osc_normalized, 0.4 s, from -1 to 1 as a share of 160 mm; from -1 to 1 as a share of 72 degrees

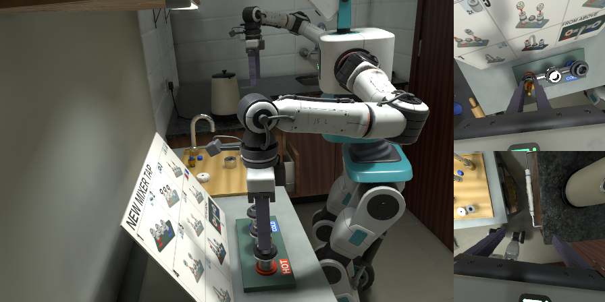R 400 -241 1070, 0 0 -100, 0 -100 0, 128. L 271 681 934, 0 0 -100, 13 -99 0, 24. Base. Camera 188 1274 1367, 22 -90 -37, -98 -20 -9

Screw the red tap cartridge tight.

[0.000, 0.000, 0.000, 0.000, 0.000, 0.000, -1.00, 0.002, -0.002, -0.001, -0.001, 0.000, -0.663, 0.69, 0.000, 0.000, 0.000]
